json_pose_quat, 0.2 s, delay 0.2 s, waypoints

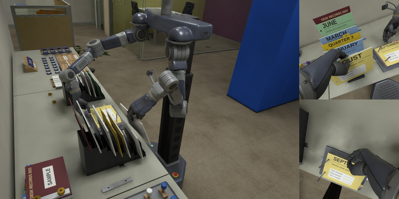R 480 -13 91, -78 36 -51, 54 -2 -84, 10, tips 20 61 114, 21 86 126, 3 86 128, -10 38 58, -21 38 55. L 346 310 220, -8 -36 -93, -99 -4 11, 0, tips 22 -68 109, 21 -79 127, 4 -77 127, -10 -38 58, -21 -37 55. Base. Camera 742 1070 795, -45 -74 -49, -87 48 6
{"right": {"position": [0.480, -0.013, 0.091], "rotation": [0.444, -0.679, -0.542, 0.221], "gripper": 0.010, "thumb": [0.020, 0.061, 0.114], "index": [0.021, 0.086, 0.126], "middle": [0.003, 0.086, 0.128], "ring": [-0.010, 0.038, 0.058], "little": [-0.021, 0.038, 0.055]}, "left": {"position": [0.346, 0.310, 0.220], "rotation": [0.164, 0.715, -0.673, 0.095], "gripper": 0.000, "thumb": [0.022, -0.068, 0.109], "index": [0.021, -0.079, 0.127], "middle": [0.004, -0.077, 0.127], "ring": [-0.010, -0.038, 0.058], "little": [-0.021, -0.037, 0.055]}, "base": [0.000, 0.000, 0.000]}

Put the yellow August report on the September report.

{"right": {"position": [0.486, -0.032, 0.150], "rotation": [0.370, -0.704, -0.592, 0.131], "gripper": 0.014, "thumb": [0.019, 0.057, 0.117], "middle": [0.004, 0.086, 0.126], "little": [-0.020, 0.038, 0.054]}, "left": {"position": [0.358, 0.294, 0.237], "rotation": [0.270, 0.722, -0.637, -0.014], "thumb": [0.025, -0.083, 0.095], "index": [0.021, -0.064, 0.125], "middle": [0.004, -0.070, 0.126], "little": [-0.020, -0.037, 0.056]}}
